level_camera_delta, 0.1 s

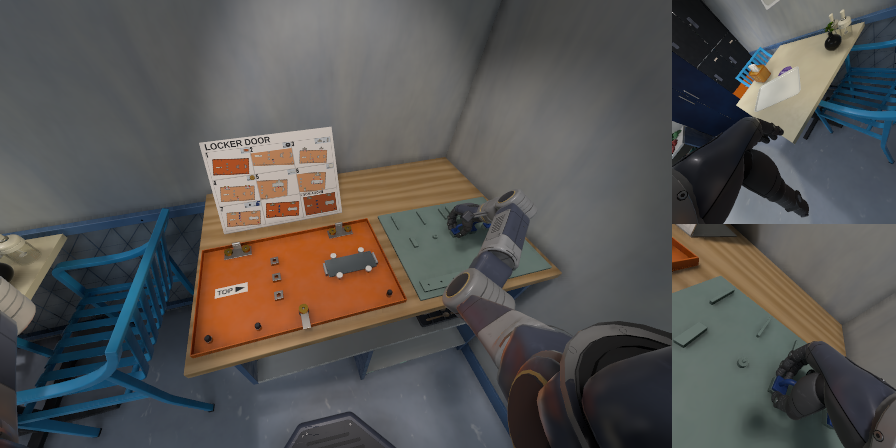R 402 636 567, 0 100 0, -24 0 97, 20, tips 15 30 124, 24 65 125, 6 64 125, -10 41 65, -21 39 59. L -607 444 -121, 0 100 0, 97 0 -25, 96, tips 15 12 123, 21 -106 124, 4 -106 125, -13 -107 122, -28 -104 102. Base. Camera 667, 0 73 68, 100 0 0

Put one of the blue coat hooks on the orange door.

R500495500500500500484t502519493i499491497m499490496r500500497l501500497 L500500500 B500500500
